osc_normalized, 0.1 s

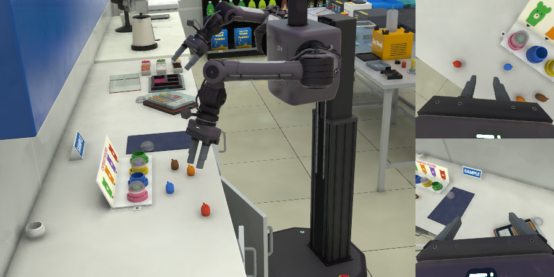R 404 -370 1109, 75 8 -66, 21 -97 11, 110. L 559 330 982, 35 12 -93, 31 -95 0, 39. Base. Camera 931 1727 1664, -26 -88 -39, -95 31 -6

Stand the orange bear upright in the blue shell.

[0.000, 0.000, 0.000, 0.000, 0.000, 0.000, -1.00, -0.020, -0.147, -0.020, -0.014, 0.019, 0.002, 0.30, 0.000, 0.000, 0.000]
